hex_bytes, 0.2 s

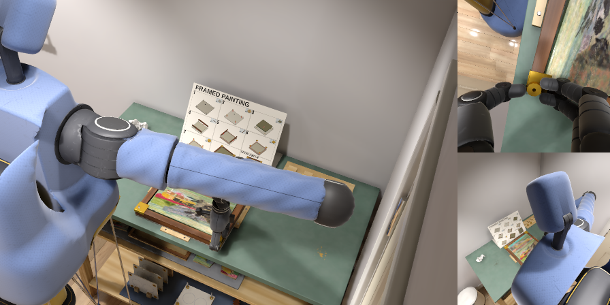R 37 1524 1112, 0 100 0, 25 0 97, 23, tips 0 -25 158, 15 20 160, -15 21 161. Base. Camera 1571, 3 70 72, 100 -5 0

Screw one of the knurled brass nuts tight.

7F98007FE80580136ED7C8008008008008218008008117F4800800800
